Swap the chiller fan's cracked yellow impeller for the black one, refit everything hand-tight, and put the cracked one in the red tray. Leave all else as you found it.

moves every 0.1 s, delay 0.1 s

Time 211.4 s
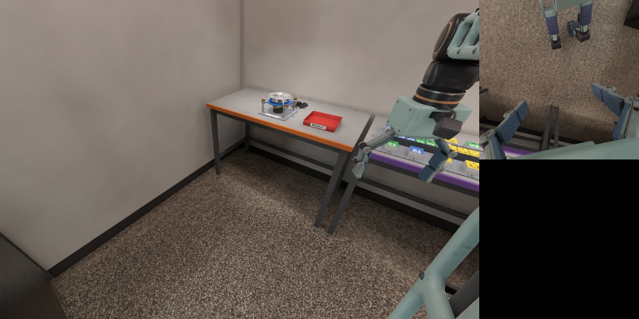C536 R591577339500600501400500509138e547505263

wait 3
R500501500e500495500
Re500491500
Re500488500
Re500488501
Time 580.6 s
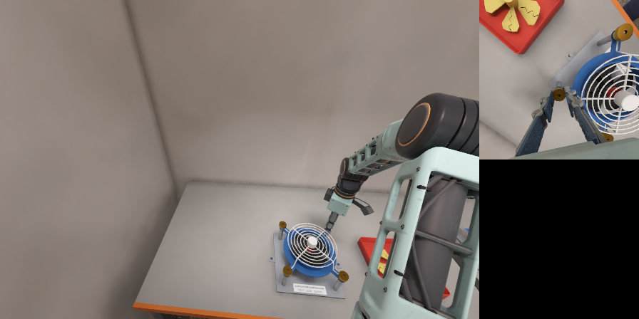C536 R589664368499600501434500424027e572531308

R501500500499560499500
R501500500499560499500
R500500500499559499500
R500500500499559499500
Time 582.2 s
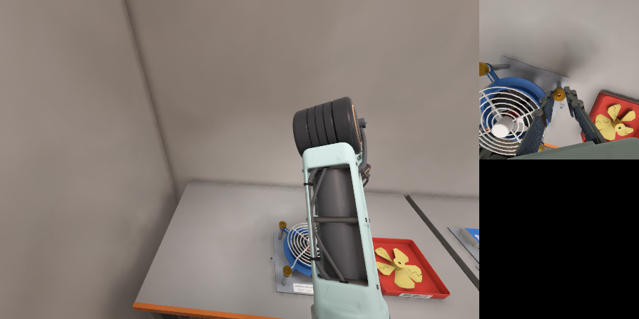C536 R589664368500600500592500540027e538539322

R500499501500547499500
R500499501500522499500
hold
hold
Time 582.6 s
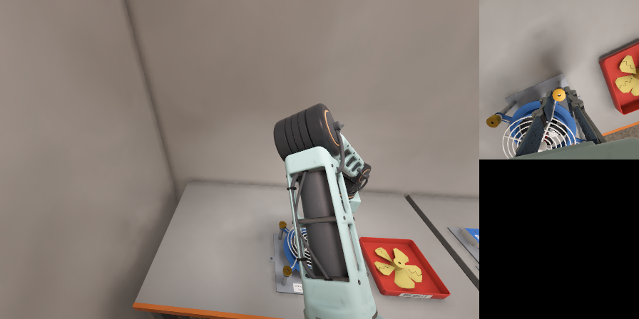C536 R589664368499600500597501476027e532543325

R500499501500499499510
R500499501500499499508
hold
R500501499
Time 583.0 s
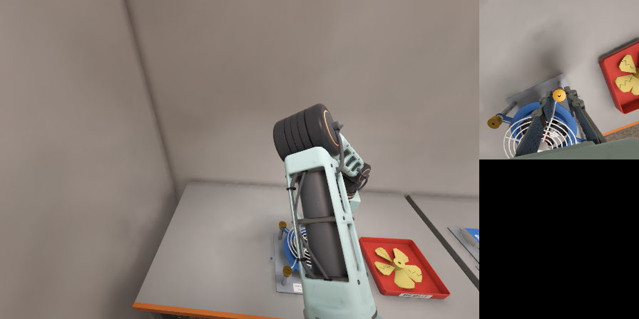C536 R589664368500600501597500476033e532543325

R501501499499496500500
R500501499499475500500
R500500499500453500500
R500500500500442501500
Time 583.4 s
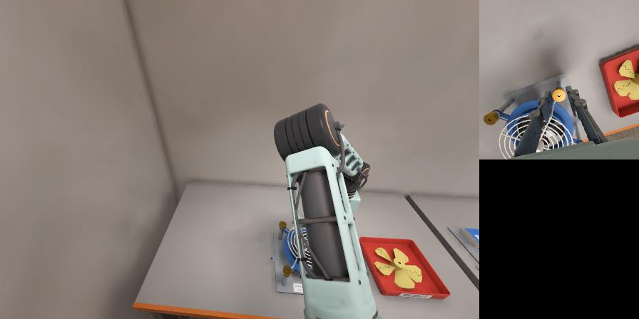C536 R589664368500600500600500492035e533542324

R500500500500440501500
R500500500500441501500
R500500499500440500500
R500500500500440500500
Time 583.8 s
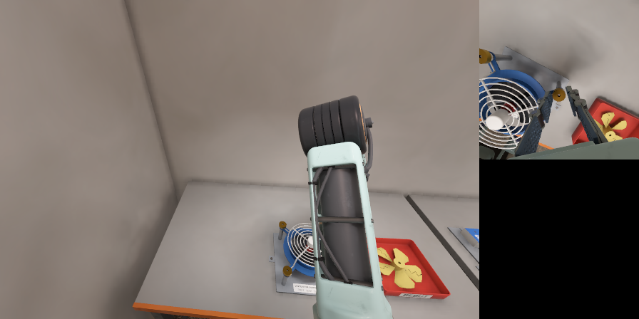C536 R589664368500600500570500571035e542537321

R500500500500440501500
R500500500499440501500e517494494
R501499500500441500500
R500500500500440500500
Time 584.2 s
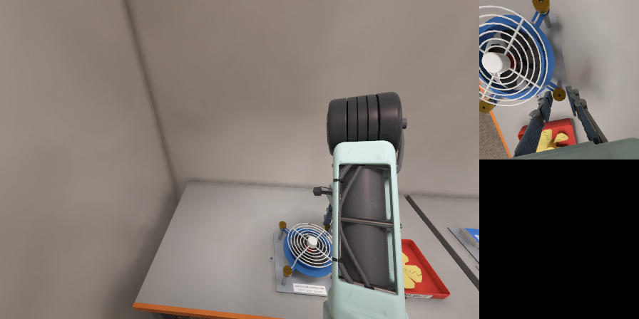C536 R589664368500600500488500599035e550534318

R500500499500441501500
R500500500500441501500
R500500500500441501500
R500500500499441500500
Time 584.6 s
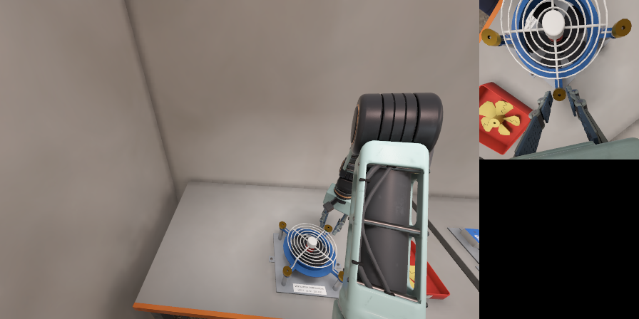C536 R589664368500600500415500552035e558532314

R500500500500441500500
R500500500500440501500
R500500499500441501500
R500500500500440500500
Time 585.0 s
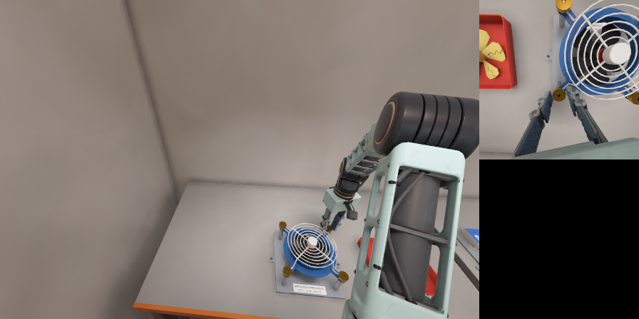C536 R589664368500600500406500466035e567531311

R500501500500441500500
R500501500499441500500
R500500500499441501500
R500500500500441501500
